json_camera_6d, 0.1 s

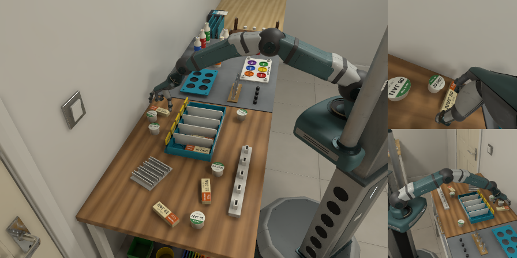R -145 -104 1357, -2 87 49, -84 -28 47, 67, tips 16 3 125, 21 42 64, 4 127 121. Base. Camera 866, -1 -76 -65
{"arm": {"position": [-0.145, -0.104, 1.357], "rotation": [-0.547, 0.401, -0.735, -0.837, -0.284, 0.468], "gripper": 0.067, "thumb": [0.016, 0.003, 0.125], "index": [0.021, 0.042, 0.064], "middle": [0.004, 0.127, 0.121]}, "base": [0.000, 0.000, 0.000]}

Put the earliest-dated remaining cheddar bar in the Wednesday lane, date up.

{"arm": {"position": [-0.143, -0.106, 1.363], "rotation": [-0.431, 0.518, -0.739, -0.902, -0.237, 0.360], "gripper": 0.067, "thumb": [0.016, 0.003, 0.125], "index": [0.020, 0.042, 0.064], "middle": [0.004, 0.127, 0.121]}, "base": [0.000, 0.000, 0.000]}
